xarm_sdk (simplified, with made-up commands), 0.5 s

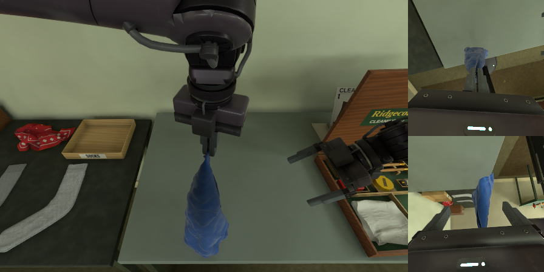R 394 -247 268, -6 79 -61, -100 -8 0, 110. L 383 -13 400, 0 0 -100, -33 -94 0, 3. Base. Head 0 46. Camera 136 -3 689, 70 0 -72, 0 -100 0
right.set_servo_cartesian([394.5, -247.4, 267.7, -179.8, 52.7, -85.3])
right.set_gripper_position(850)
left.set_servo_cartesian([382.7, -13.4, 399.6, 180.0, -0.3, -19.3])
left.set_gripper_position(22)
base.move(0.0, 0.0, 0.0)
head.move(0.1, 45.8)

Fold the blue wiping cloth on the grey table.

right.set_servo_cartesian([394.7, -247.3, 267.7, -179.8, 52.7, -85.3])
left.set_servo_cartesian([378.2, -50.2, 455.7, 180.1, -0.1, -39.1])
left.set_gripper_position(43)
head.move(-0.1, 45.7)
